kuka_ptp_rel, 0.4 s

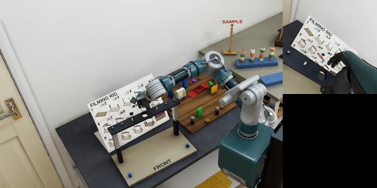R joints 121 8 -94 88 83 -97 96, 534 99 1059, 1 0 -100, 95 -32 1, 59, tips 15 10 125, 24 83 126, 6 83 125, -10 42 60, -22 40 55. Torso joints 558. Base. Camera -286 852 2085, 57 -52 -64, -73 -67 -11

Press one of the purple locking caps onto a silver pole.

PTP_REL {A1 0.52, A2 16.01, A3 3.35, A4 14.33, A5 0.14, A6 2.48, A7 -9.50}
GRIP(48.6)
SET_thumb({thumb_x 0.0, thumb_y 5.2, thumb_z 0.0})
SET_index({index_x 0.0, index_y -4.8, index_z 0.0})
SET_middle({middle_x 0.0, middle_y -5.2, middle_z 0.0})
SET_ring({ring_x 0.1, ring_y -0.4, ring_z 4.3})
SET_little({little_x -0.5, little_y 0.2, little_z 2.8})
